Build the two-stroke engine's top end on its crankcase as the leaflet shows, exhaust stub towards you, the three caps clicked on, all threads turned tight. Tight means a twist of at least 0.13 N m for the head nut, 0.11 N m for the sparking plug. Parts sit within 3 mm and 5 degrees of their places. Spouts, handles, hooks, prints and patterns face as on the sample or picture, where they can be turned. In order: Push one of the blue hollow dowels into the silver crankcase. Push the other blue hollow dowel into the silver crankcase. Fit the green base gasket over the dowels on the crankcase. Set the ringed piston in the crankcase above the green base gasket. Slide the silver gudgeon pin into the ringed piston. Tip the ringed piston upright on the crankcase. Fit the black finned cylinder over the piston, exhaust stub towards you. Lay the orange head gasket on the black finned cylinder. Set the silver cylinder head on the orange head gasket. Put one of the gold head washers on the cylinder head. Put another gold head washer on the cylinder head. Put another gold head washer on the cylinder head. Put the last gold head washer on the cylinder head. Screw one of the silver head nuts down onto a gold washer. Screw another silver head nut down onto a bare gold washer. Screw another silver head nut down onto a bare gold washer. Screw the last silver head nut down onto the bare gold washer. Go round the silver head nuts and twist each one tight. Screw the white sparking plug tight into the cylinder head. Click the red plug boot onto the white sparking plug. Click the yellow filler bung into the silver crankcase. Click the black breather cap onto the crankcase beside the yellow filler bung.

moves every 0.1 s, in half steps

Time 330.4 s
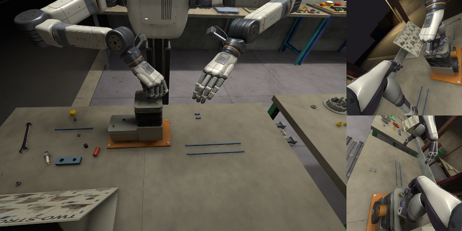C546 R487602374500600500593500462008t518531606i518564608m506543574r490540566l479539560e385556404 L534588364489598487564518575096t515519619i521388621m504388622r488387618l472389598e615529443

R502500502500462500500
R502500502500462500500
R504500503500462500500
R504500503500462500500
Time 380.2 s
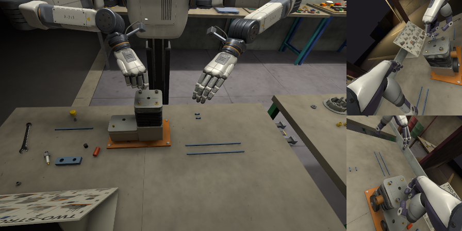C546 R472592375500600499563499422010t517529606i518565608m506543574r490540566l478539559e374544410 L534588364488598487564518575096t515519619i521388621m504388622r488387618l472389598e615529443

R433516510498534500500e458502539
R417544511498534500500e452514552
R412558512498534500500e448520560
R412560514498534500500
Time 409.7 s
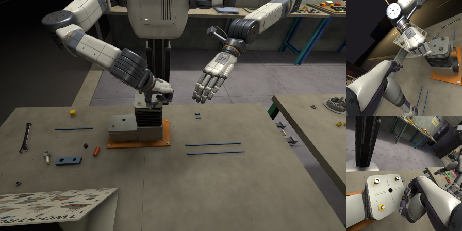C546 R491602361500600500568500573008t517531606i518563608m507544574r490540566l479539559e415552391 L534588364489598487564518575096t515519619i521388621m504388622r488387618l472389598e615529443

R500500500
Rt500505500i500495500
hold
Ri501495500
Rt500497500i501495500
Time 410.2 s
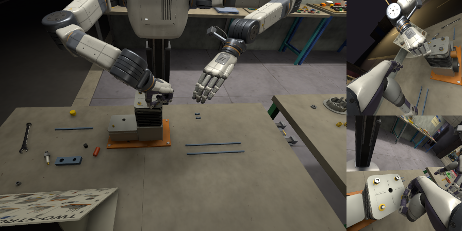C546 R491602361500600500568500573003t517534607i518559608m507544574r490540566l479539559e415552391 L534588364489598487564518575096t515519619i521388621m504388622r488387618l472389598e615529443

Rt500497500i500499500
Rt501507496i501492495m500500499r500500499l500500499
Rt502517491i503485489m500500497r500500497l500500497
Rt503521487i505480485
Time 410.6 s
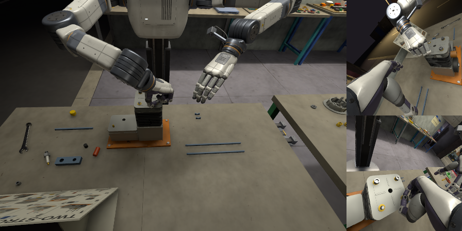C546 R491602361500600500568500573001t518534606i518557608m507544573r490540565l479539558e415552391 L534588364488598487564518575096t515519619i521388621m504388622r488387618l472389598e615529443

Rt503520488m500500497r500500497l501500497
Rt503521487i505479485m500500497r500500497
Rm500500497r500500497l501501498
Rm500500497r500500497l500500498
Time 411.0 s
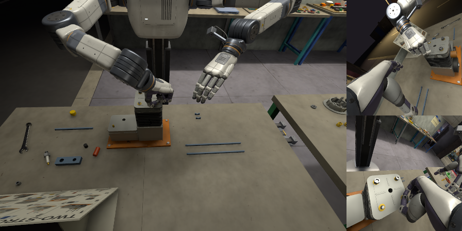C546 R491602361500600500568500573001t518535606i518557608m507544569r490540561l479539555e415552391 L534588364489598487564518575096t515519619i521388621m504388622r488387618l472389598e615529443

hold
R500500500500504500500m500500497r500501497l500500498
R500502500500526500500
R498502498498548500500m500500497l500501498
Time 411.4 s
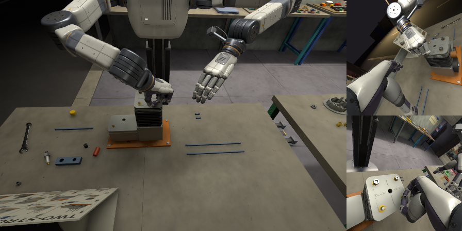C546 R491602361500600500570500571001t518535606i518557608m507544566r491540558l479540553e413553392 L534588364488598487564518575096t515519619i521388621m504388622r488387618l472389598e615529443

R498502498498560500500r499501499e438496515
R498502498500564500500
R498502498500564500500m500501499r499501499l500501499
R498502498500562500500
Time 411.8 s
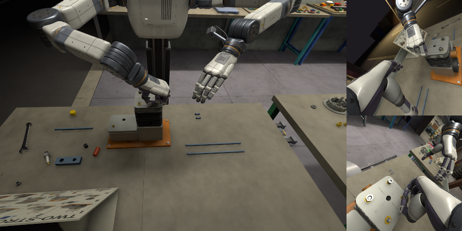C546 R491602361500600500596500529001t517535606i518557608m507544563r490541556l478541551e401552395 L534587364488598487564518575096t515519619i521388621m504388622r488387618l472389598e615529443

R498502498500562500500
R498502500500562500500r500502500l500501500
R496500499500564500500e465472512
R496502499500562500500
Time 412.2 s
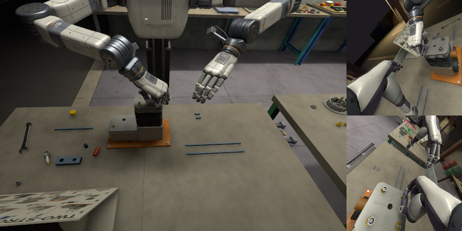C546 R491602361500600500599500485001t516535606i518557608m507545563r490543556l478542551e393548398 L534588364488598487564518575096t515519619i521388621m504388622r488387618l472389598e615529443

R498502500500564500500
R498502500502564500500
R498502500502564500500
R496502499500562500500
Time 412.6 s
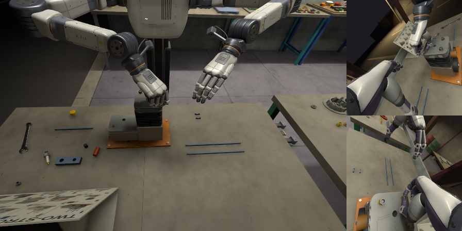C546 R490602361500600500582500443002t515535606i518557608m507545563r490543556l478542551e391545398 L534588364489598487564518575096t515519619i521388621m504388622r488387618l472389598e615529443

R498502500500564500500
R498502502500564500500
R498502502502564500500e533502486
R500502502502564500500
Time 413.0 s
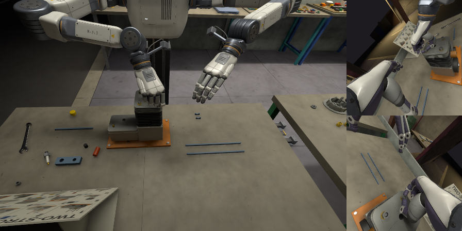C546 R489602361501600500549499413001t515535606i518557608m507545563r490543556l478542551e395546397 L534588364489598487564517575096t515519619i521388621m504388622r488387618l472389598e615529443

R502502502500564502500
R501500504500558502500
R504500503500536500500
R504500503502514500500
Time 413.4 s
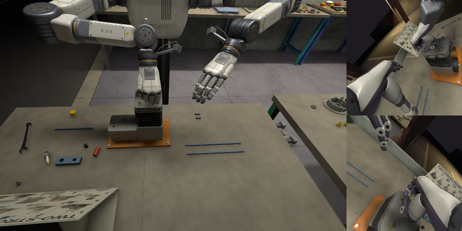C546 R489602361500600499514499401001t514535606i519556608m507545563r490543556l478542551e402548394 L534588364489598487564517575096t515519619i521388621m504388622r488387618l472389598e615529443

Rt508522486
hold
Rt506517490i503484489
Rt502506497i501494497
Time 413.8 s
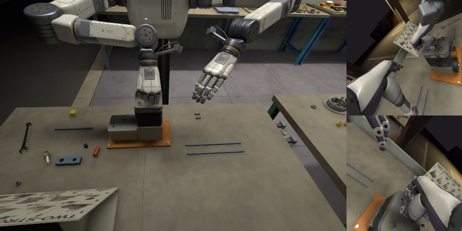C546 R489602361501600500511500401001t514535606i519556608m507545563r490543556l478542551e402548394 L534588364489598487564517575096t515519619i521388621m504388622r488387618l472389598e615529443

Rt500499500i500501500
Rt499497500i499503500
Rt500494500i499505500
Rt502492501i499508499m500499505r500498503l501498502
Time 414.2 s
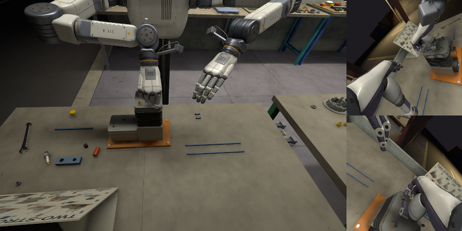C546 R490602361500600500511500401007t513530606i518560608m507545563r490543556l478542551e403548394 L534588364489598487564518575096t515519619i521388621m504388622r488387618l472389598e615529443

Rt503497500m500499506r500499503l500499503
Rt503500500i499503500m500500506r500498506l501498505
Rm499500506r500499503l500499503
Rt501501500i500499500m499499505r500500502l501498503
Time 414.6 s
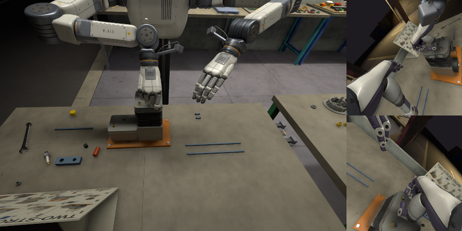C546 R489602361500600500511500401011t516529607i517565608m506544572r490541562l478540556e403548394 L534588364489598487564518575096t515519619i521388621m504388622r488387618l472389598e615529443

Rt501501500r500500502l501499503
Rm500500502
Rr500500502
R500498500r500500502l500500501
R500482500
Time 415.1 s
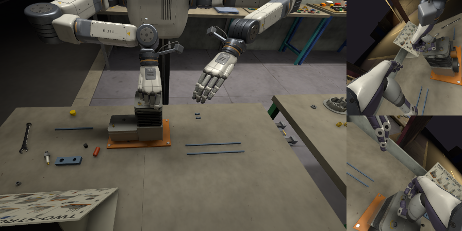C546 R489602361500600500511500401010t517529607i517565608m506543574r490541564l479539559e403548394 L534588364489598487564518575096t515519619i521388621m504388622r488387618l472389598e615529443

R500460500r500499501
R500440500r500499501e503462496
R500434500
R500456500
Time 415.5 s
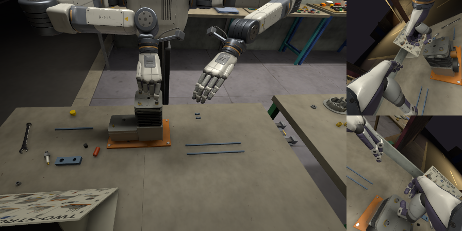C546 R489590361500600500511500401010t517530607i517565608m506543574r490540566l479538559e403542393 L534588364489598487564518575096t515519619i521388621m504388622r488387618l472389598e615529443

hold
R500500500
hold
hold
hold
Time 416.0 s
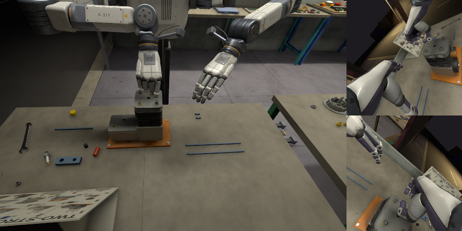C546 R489589361500600500511500401010t517530607i517565608m506543574r490540566l479538559e403541393 L534588364489598487564518575096t515519619i521388621m504388622r488387618l472389598e615529443

B500495500
B500483500
B500467500
B500456500
